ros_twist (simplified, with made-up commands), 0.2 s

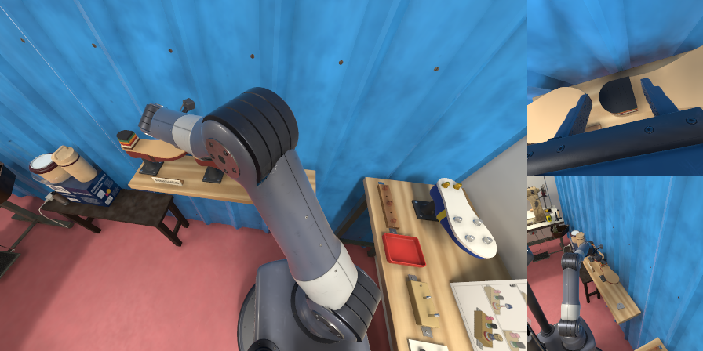R 528 398 1065, 57 -7 -81, -14 -99 -1, 72. Camera 15 156 1556, 60 1 -80, 2 -100 0

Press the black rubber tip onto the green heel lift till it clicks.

twist: {linear: {x: -0.021, y: 0.005, z: 0.027}, angular: {x: 0.00, y: 0.00, z: 0.00}}
gripper: {position: 0.072}
